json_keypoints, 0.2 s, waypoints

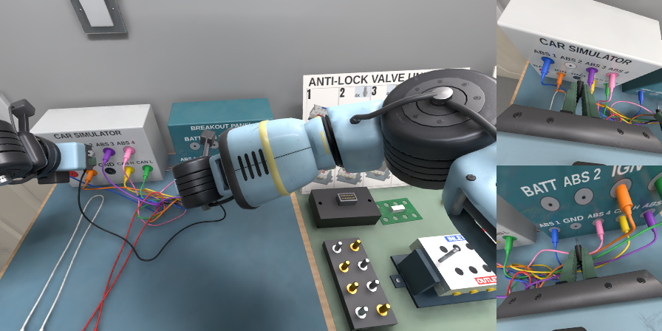R 576 101 73, 66 11 -74, 16 -99 0, 11. L 564 358 146, 67 6 -74, 10 -100 0, 11. Base. Head 0 46. Camera 193 1 515, 70 0 -72, 0 -100 0
{"right": {"points": [495.9, 88.2, 161.4, 573.0, 116.0, 72.5, 578.0, 85.6, 72.6]}, "left": {"points": [484.0, 350.5, 235.1, 565.5, 342.9, 146.1, 562.4, 373.6, 146.0]}, "base": [0.0, 0.0, 0.000], "head": [0.000, 0.800]}

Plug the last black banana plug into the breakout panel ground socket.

{"right": {"points": [510.9, 93.5, 152.8, 590.1, 111.1, 63.8, 592.1, 91.1, 63.9]}, "left": {"points": [484.4, 350.7, 184.9, 565.3, 348.3, 95.8, 563.4, 368.2, 95.7]}, "base": [0.0, 0.1, 0.000]}
